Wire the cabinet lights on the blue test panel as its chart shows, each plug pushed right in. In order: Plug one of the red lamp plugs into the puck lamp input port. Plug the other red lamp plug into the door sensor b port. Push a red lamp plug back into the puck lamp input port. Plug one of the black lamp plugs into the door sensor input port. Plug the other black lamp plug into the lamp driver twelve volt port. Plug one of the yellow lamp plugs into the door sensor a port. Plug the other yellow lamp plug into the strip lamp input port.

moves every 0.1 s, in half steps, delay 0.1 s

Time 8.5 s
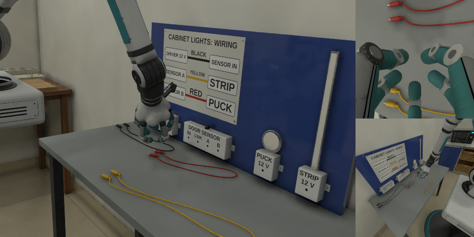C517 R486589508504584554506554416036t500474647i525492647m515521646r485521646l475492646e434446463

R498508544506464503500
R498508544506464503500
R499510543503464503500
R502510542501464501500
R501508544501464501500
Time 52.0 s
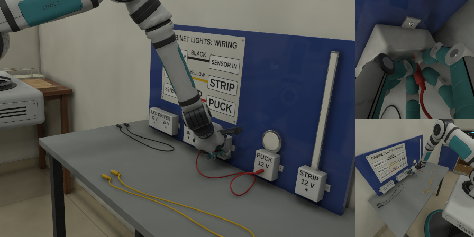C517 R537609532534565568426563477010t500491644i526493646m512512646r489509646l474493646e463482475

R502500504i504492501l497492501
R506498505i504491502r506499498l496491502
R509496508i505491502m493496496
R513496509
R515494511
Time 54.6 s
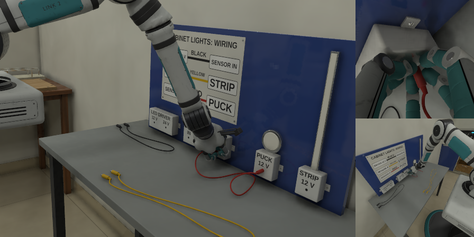C517 R537610533534565568426563477010t500491643i520494646m512512646r490509646l477495646e463483475

R500502503
Ri511501500l491500500
R512496508t500501500i512506500l490505499
R513496509i514509501l489507499
R510496507i514504502l488503501
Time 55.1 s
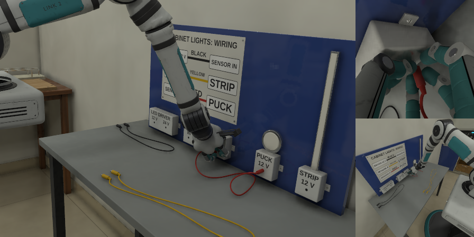C517 R536611533534565568426563477010t500491644i526493645m511511645r490509646l475493645e464483475

R509494505t500499501i509498503l492498502
Rt500497501i499491503r505497497l498492503
hold
R509496505i485491500l512490502
Rt500499500i484491498
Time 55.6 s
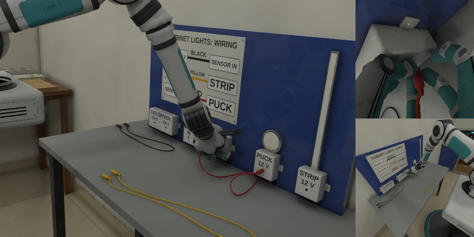C517 R537611533534565568426563477009t500492643i536498647m511511645r490509645l466496646e464483475

Ri483492497l512490501
Ri488491497r505498498l510490500
Ri496491499l504490500
R506494505i502496501m498498499r502499499l499496500
R503494503i505502502m501500500r500500499l496500501
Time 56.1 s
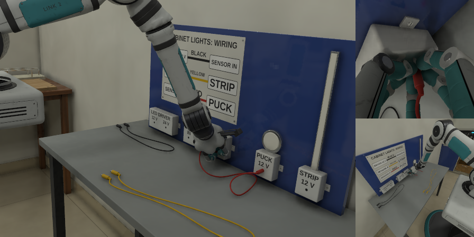C517 R537611533534565568426563477009t500492643i516493643m510511645r490509645l480496646e464484475

R501490496i506501502m500501500r500501500l495501501
R498484490t500498500i506501502m500501500r500501500l495500501
R495482485i504500501r500501500l496499501
R494482483t500497500i503499500m500501499r499501499l497499500
R494482483t500497500i503499500m501503499r498503500l497499500
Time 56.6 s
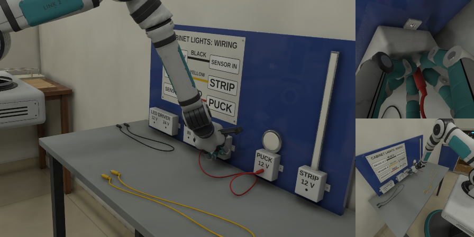C517 R537608532535565568426563477012t500490643i522495645m512513646r489510646l475496647e463481474

R495482485m502503499l499500500
R495488487i500500501m501502500
Ri499501500l501501500
Ri497501500m500499500l502501500
Rl503501500
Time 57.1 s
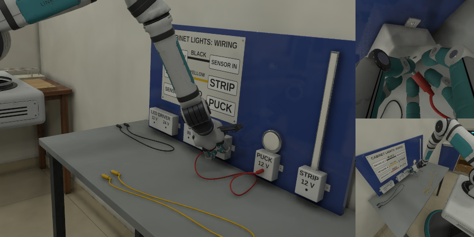C517 R536605528535565568426563477018t500487643i524494645m513516645r487513646l473496647e462478472

Ri497501500l503501500
Ri497501500
Rt500495503i501498501m500503501r501503501l502497500
R506496484t500496504i499498501m498501501r504500501l505497500
R522494461498496496500t500499503i497499501m497499501r504499501l506498500
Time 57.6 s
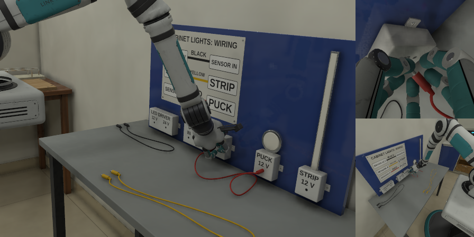C517 R536605528535565568426563477019t500486643i521495645m514515645r487514646l476496647e462478472

R533494443495488490500t500502501m498500501r504497500l506500500
R538498434492482485500t500504500i496501500m500501500r500501500l505501500
R539500436491478481500t500505500i495501500r500502499l505501500
R537502439489474479500t500505500i495501500m500501499l505502500
R534500445489472479500t500505500i495502500l506502500
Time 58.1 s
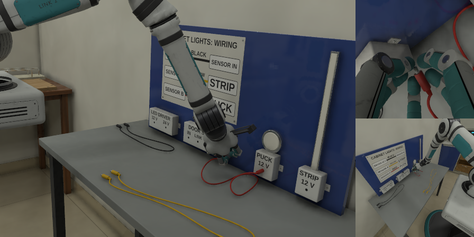C517 R544605514533565569437569465019t500487647i517494647m514517647r489514647l484495647e465481463

R531500447488474481500t500505500i495502500l506502500
R533502449488474481500t500505500i495502500l506502499
R536504449488474481500t500505499i494502499l508502500
R539512460486476482500t500504499i493502500l509501501
R543522474486476482500t500506499i491502501l510501499
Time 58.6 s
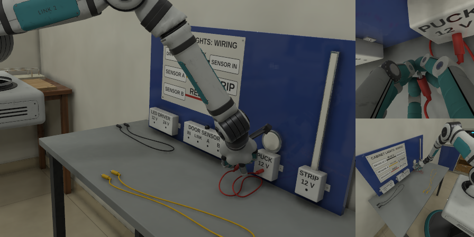C517 R554606500528567569461573444016t500493648i512497648m514518646r489515646l489498649e469488455

R541530491491482486500t500507499i490502499l511501496
R534530504i489502497
R522520509t500507497m504498501r502498499
R516508506500502497500t500510494i486502493m503493499r505493496l514500493
Ri486502493l515501493
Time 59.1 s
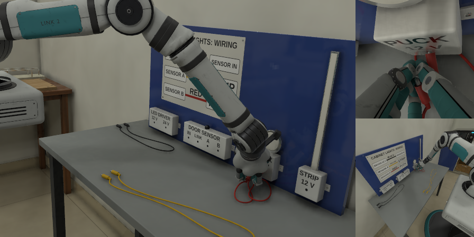C517 R562613498524569568476572435014t500494650i508500651m505519644r489516646l492502650e472500454

hold
Rl514500494
hold
R513504501
R516516501
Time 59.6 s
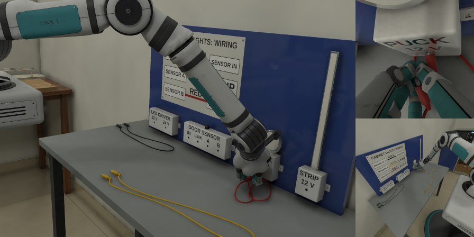C517 R562613498525569567476572435011t500494649i507501650m504518644r491514646l493502650e472500454

R521534498
R523542499
R521540498t500512494
R510522504i487499494
R500508503
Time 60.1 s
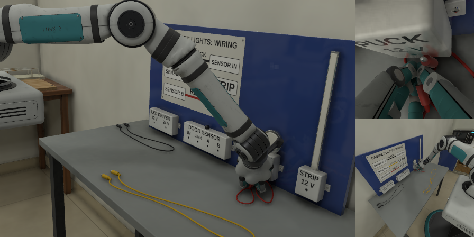C517 R565619497526569567476572435008t500495649i507503650m507514643r491513645l493502650e474507454

R490508499
R481508491
R474508484
R469508480
R468508479
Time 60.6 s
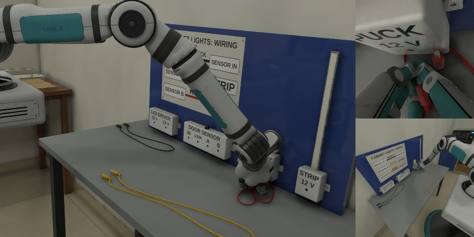C517 R564619495526569567477572435007t500494649i508501651m508512643r492512644l493502650e474505453

R468506482
R468508482
R469508480
R469508480
R469508480
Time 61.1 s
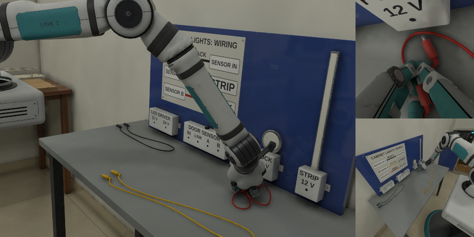C517 R557619490526569568477572435007t500494649i508501651m508512643r493512644l493501650e473500450

R468508482
R466506480
R474508484
hold
hold
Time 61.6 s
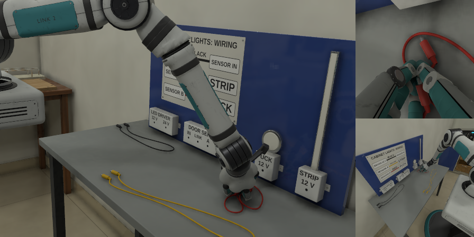C517 R551619485526569568477572435007t500494649i508501651m508512643r493512644l493501650e471497447

R499498499500500500500
hold
R497500500
hold
hold
R499498499500500500500
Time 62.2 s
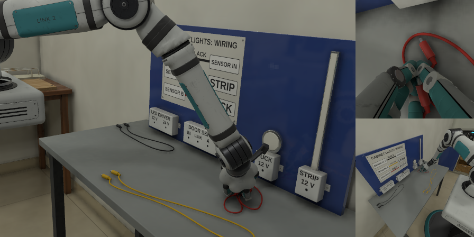C517 R551619485526569568477572435008t500494649i508501651m508513644r492512645l493502650e471496447

hold
R497498500
hold
R497498500
hold
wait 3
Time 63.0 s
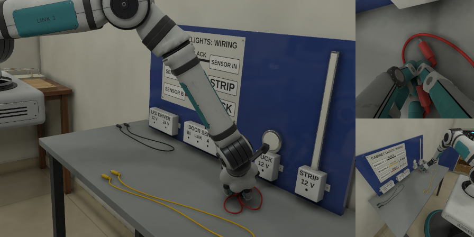C517 R552619485526569567477572435008t500494649i508502651m508513644r492513645l493502650e471496447

R496500502t500508496i488500495l512500495
R492506503501502501500t500497498i498497497m503502501r498501500l502497498
R490508502t500485498i511493497m506506502r494506501l488492499
R490508502t500482499i514492497m506508503r492508503l489493495
Rt500483501i517492499m506510504r490511504l484493497
Rt500492499i510496499m506512505r490513505l488495499
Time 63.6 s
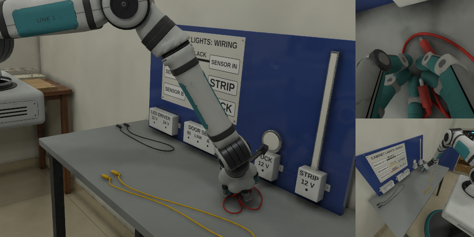C517 R551619485526569568476572435019t500479648i517495647m511512643r491512643l485496647e471496447

Ri505498499m507513505r490514505
Rm507515505r490515505l497499500
Rm508515505r490516506
Rm508516505r490517506
R494510500m508517505r490517506
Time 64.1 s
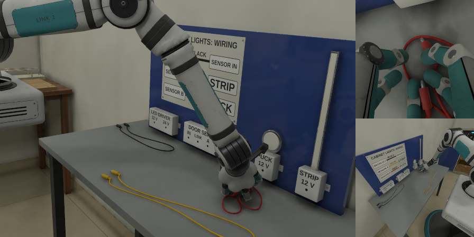C517 R551619485526569567476572435028t500474647i525492647m513516644r487515644l475492647e471496447

R494510500m509517506r490518506
R494510500m509518506r490518506
R493508499r490518506
R493506499m510518506r490519506
R493502499
